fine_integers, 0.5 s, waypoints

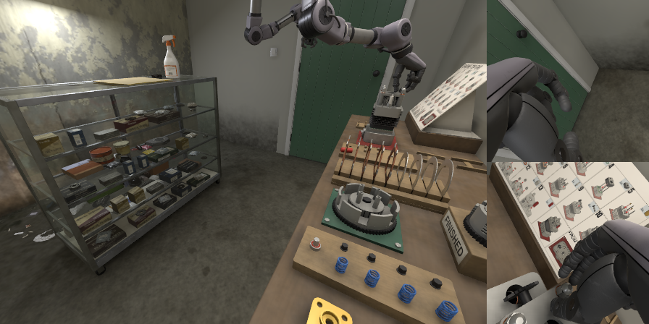R 444 -368 1031, 0 -1 -100, 96 -30 0, 24, tips 15 27 125, 22 67 125, 5 66 125, -11 40 66, -27 38 59. L 431 315 1196, 0 0 -100, -100 0 0, 13, tips 15 -27 109, 23 -66 110, 5 -43 74, -11 -40 66, -27 -37 59. Base. Camera -475 -995 1143, 30 84 -46, 94 -33 1
44435,-36785,103133,25242,18614,-57,2446,1510,2713,12464,2223,6669,12535,500,6648,12516,-1133,4030,6562,-2708,3774,5900,43054,31525,119634,22226,-22156,-9,1298,1533,-2678,10862,2265,-6638,10969,500,-4314,7384,-1130,-3995,6575,-2702,-3749,5926,0,0,0

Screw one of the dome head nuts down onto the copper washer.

44497,-36771,103079,25299,18600,26,1336,1509,3311,12464,2223,6169,12535,500,6148,12516,-1153,4027,6572,-2719,3798,5901,43061,31544,119601,22230,-22157,-11,1321,1550,-2720,10805,2287,-6641,10965,500,-4330,7356,-1154,-4009,6544,-2714,-3776,5895,-11,-33,-1
